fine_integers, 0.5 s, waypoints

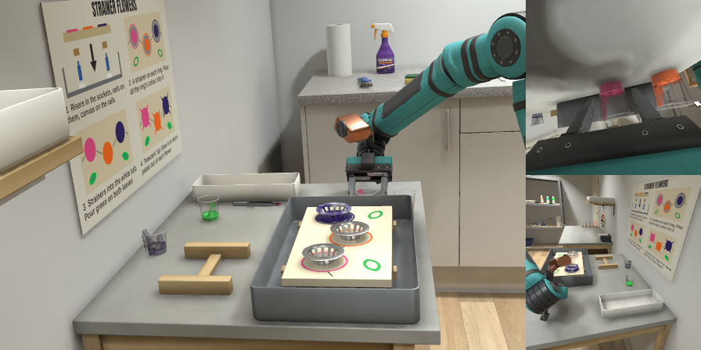R 454 -398 31, 15 82 -56, -98 17 0, 64. Camera 543 1062 550, 10 -95 -29, -99 -8 -8
45425,-39844,3080,-14590,17418,7810,6364

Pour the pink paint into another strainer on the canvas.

45448,-39871,3077,-14580,17418,7831,5464
